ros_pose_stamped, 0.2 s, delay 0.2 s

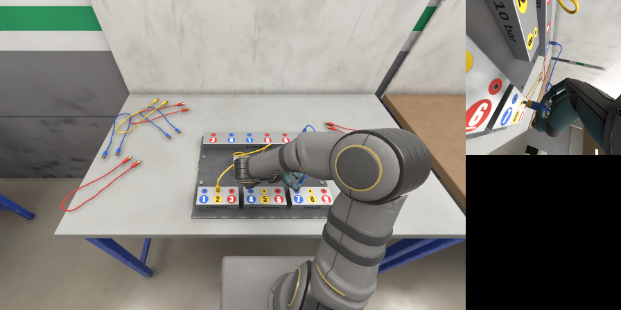R 368 -58 95, -35 -72 -60, 86 -50 9, 4, tips 15 26 91, 16 46 92, 6 38 53. Base. Head 0 50. Camera 17 159 651, 64 0 -77, 0 -100 0
pose: {position: {x: 0.3683, y: -0.0579, z: 0.0948}, orientation: {x: 0.784, y: 0.430, z: -0.365, w: 0.259}}
gripper: {position: 0.0035}
thumb: {thumb_x: 0.0146, thumb_y: 0.0259, thumb_z: 0.0906}
index: {index_x: 0.0164, index_y: 0.0464, index_z: 0.0919}
middle: {middle_x: 0.0055, middle_y: 0.0377, middle_z: 0.0528}
base: {forward: 0.0000, left: 0.0000, turn_left: 0.000}
head: {pan: 0.001, tilt: 0.873}

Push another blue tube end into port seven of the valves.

pose: {position: {x: 0.3681, y: -0.0573, z: 0.0885}, orientation: {x: 0.785, y: 0.430, z: -0.363, w: 0.258}}
gripper: {position: 0.0000}
thumb: {thumb_x: 0.0156, thumb_y: 0.0319, thumb_z: 0.0886}
index: {index_x: 0.0164, index_y: 0.0404, index_z: 0.0889}
middle: {middle_x: 0.0055, middle_y: 0.0377, middle_z: 0.0527}
